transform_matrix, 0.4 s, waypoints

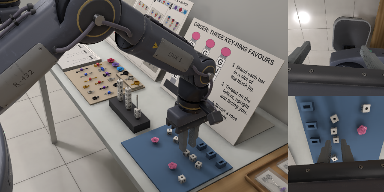R 598 -137 46, 0 0 -100, -99 -13 0, 20. L 261 217 230, 0 0 -100, 0 -100 0, 110. Base. Camera 230 -654 615, 35 75 -56, 91 -42 0
right matrix: 0.131 -0.991 0.001 0.598 -0.991 -0.131 0.000 -0.137 0.000 -0.001 -1.000 0.046; gripper: 0.020
left matrix: 1.000 0.000 -0.002 0.261 0.000 -1.000 0.000 0.217 -0.002 0.000 -1.000 0.230; gripper: 0.110
base: 0.000 0.000 0.000

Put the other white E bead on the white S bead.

right matrix: 0.142 -0.990 0.001 0.598 -0.990 -0.142 -0.001 -0.136 0.001 -0.001 -1.000 0.023
left matrix: 1.000 0.000 -0.001 0.262 0.000 -1.000 0.000 0.217 -0.001 0.000 -1.000 0.230
